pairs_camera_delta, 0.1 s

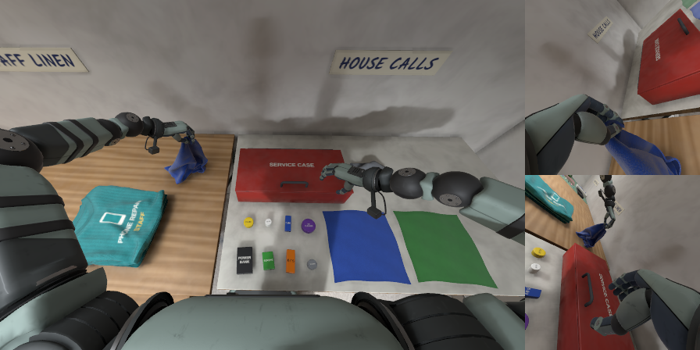R 219 30 570, -19 40 89, -70 -69 17, 52, tips 12 7 104, 18 72 105, 3 72 105, -11 73 102. L -281 -128 691, 17 42 89, -74 65 -17, 0, tips 11 -40 102, 19 -47 106, 3 -49 106, -11 -41 102. Base. Head 0 55. Camera 1517, 0 -57 -82

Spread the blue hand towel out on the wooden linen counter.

R: position x=+0 y=+0 z=+0 grip=+1 thumb thumb_x=+1 thumb_y=+0 thumb_z=+0 index index_x=+0 index_y=+0 index_z=+0 middle middle_x=+0 middle_y=+0 middle_z=+0 ring ring_x=+0 ring_y=+0 ring_z=+0 | L: position x=-2 y=-20 z=-27 rotation rx=+2.0 ry=+2.0 rz=-1.4 thumb thumb_x=+5 thumb_y=-21 thumb_z=-11 index index_x=-2 index_y=+17 index_z=-7 middle middle_x=+1 middle_y=+11 middle_z=-5 ring ring_x=+0 ring_y=+0 ring_z=+0 | base forward=+0 left=+0 turn_left=+0.0 | head pan=+0.0 tilt=-0.1
